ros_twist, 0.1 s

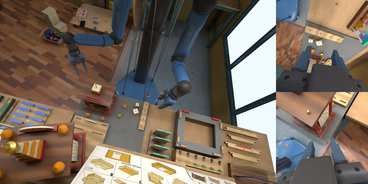R 408 -403 986, 44 37 -82, 64 -77 0, 44. L 491 162 998, 12 -32 -94, 98 19 6, 56. Base. Camera 887 -8 1822, -47 1 -89, -22 97 13

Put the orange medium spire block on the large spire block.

right_twist: {linear: {x: 0.000, y: 0.000, z: 0.000}, angular: {x: 0.00, y: 0.00, z: 0.00}}
right_gripper: {position: 0.044}
left_twist: {linear: {x: 0.011, y: -0.092, z: -0.070}, angular: {x: 0.31, y: 0.00, z: -0.61}}
left_gripper: {position: 0.056}
cmd_vel: {linear: {x: 0.000, y: 0.000}, angular: {z: 0.00}}
